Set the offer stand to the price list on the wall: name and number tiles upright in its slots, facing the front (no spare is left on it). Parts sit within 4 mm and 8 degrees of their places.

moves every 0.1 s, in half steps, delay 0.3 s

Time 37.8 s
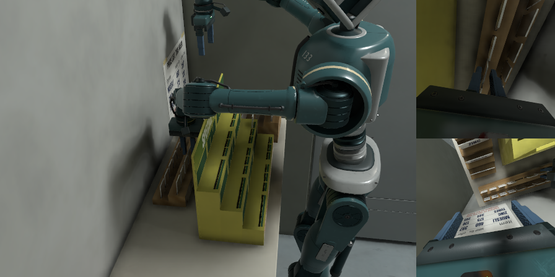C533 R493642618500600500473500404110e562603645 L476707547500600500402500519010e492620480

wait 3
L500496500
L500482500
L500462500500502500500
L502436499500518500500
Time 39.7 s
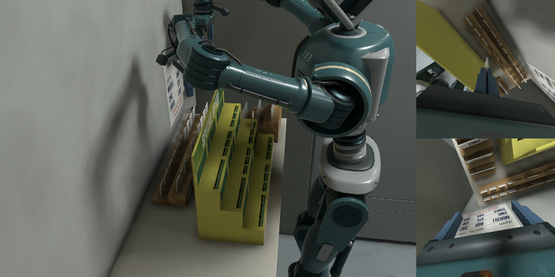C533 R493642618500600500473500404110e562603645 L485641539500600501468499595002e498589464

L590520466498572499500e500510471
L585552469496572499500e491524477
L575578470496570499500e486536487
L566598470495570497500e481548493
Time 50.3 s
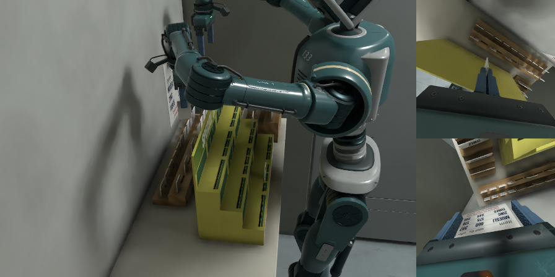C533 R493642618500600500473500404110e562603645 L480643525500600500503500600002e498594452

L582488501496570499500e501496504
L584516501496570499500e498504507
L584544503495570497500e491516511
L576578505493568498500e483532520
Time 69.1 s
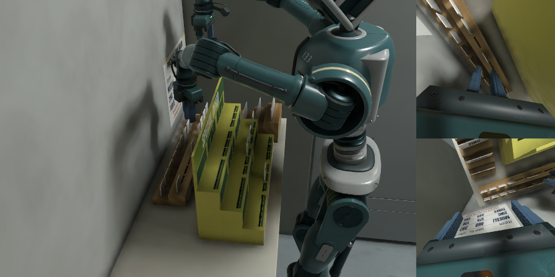C533 R493642618500600500473500404110e562604645 L479686559500600500572499430020e498602494

L502538499500466500500
L500520500500484500500
L500510500500492500500
hold
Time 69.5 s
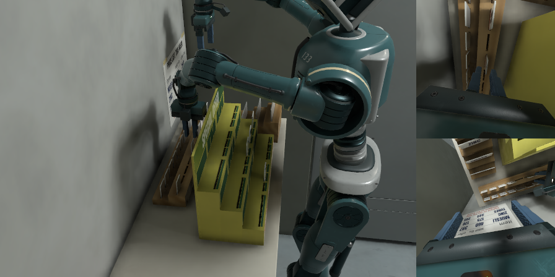C533 R493642618500600500473500404110e562604645 L479700559500600500597500476020e497608497

L500500500
hold
hold
L499508498
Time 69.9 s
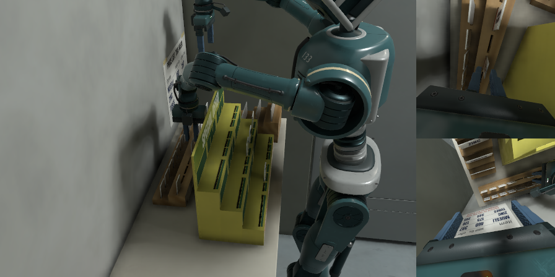C533 R493642618500600500473500404110e562604645 L479702559500600500598500481020e497609497

L499518498
L499518498498502501500
L500514500
L500510500
L500504500500500500480
hold
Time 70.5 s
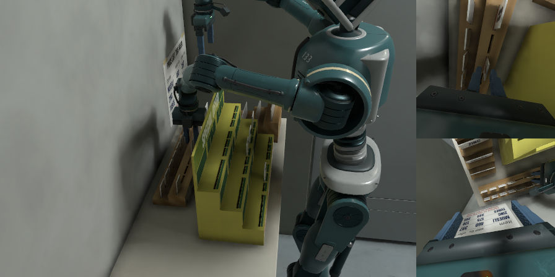C533 R493642618500600500473500404110e562604645 L479705559500600499598500480020e497611498

L500500500
hold
hold
hold
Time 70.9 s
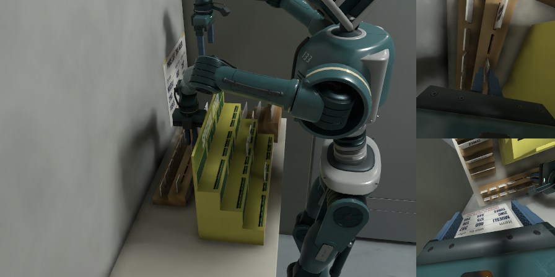C533 R493642618500600500473500404110e562604645 L479706559500600499598500480003e497612498

L500498500
L500482500
L500464500500502500500
L501444502500518500500
L501432502500538500500e504458484
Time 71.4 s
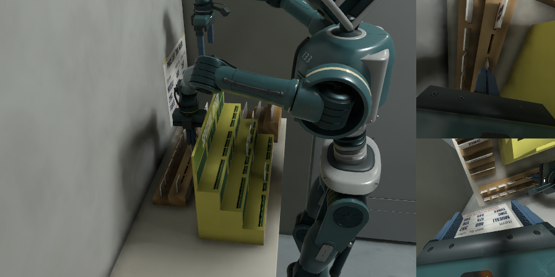C533 R493642618500600500473500404110e562604645 L479704559500600499598500480002e497611498

L499424502500554500500
L499422502499566498500
L503420503499570498500
L507420502500570500500
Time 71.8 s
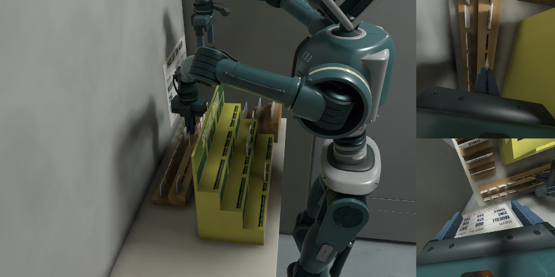C533 R493642618500600500473500404110e562604645 L479690559500600500590500456002e497603494

L509418502500570500500e507466488
L513416502500572500500e509464489
L515418502500572500500e509470487
L517418501498572499500e509474489
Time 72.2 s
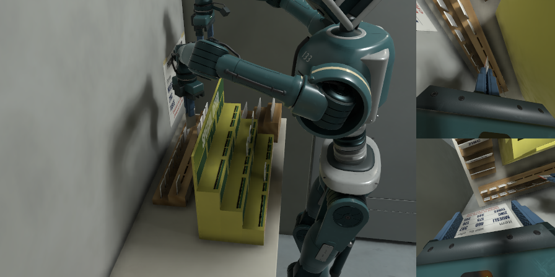C533 R493642618500600500473500404110e562604645 L480672560500600500554500416002e498596490

L519418501498572499500e508476491
L521418500500572500500e510474491
L523422500500572500500e510476493
L527426500500572500500e509478495
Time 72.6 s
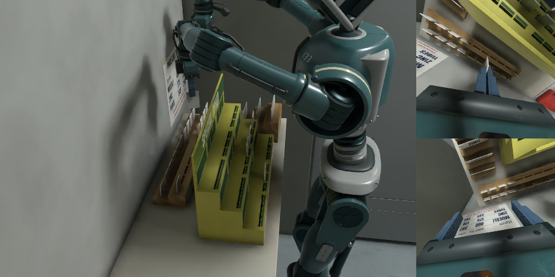C533 R493641618500600500473500404110e562604645 L484654560500600500501500400002e500590487

L533434499500570500500e508480493
L543442498502570499500e507484488
L559458495504570499500e503488482
L571476494504572501500e501492481
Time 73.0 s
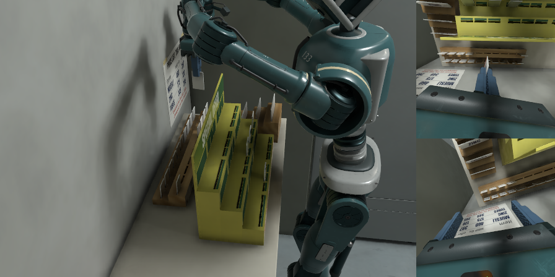C533 R493642618500600500473500404110e562604645 L490637560500600501449500414002e502584485

L575500493504572501500e495502483
L573524493504570501500e490514486
L563564496506568500500e481532491
L550600500507564502500e474550497
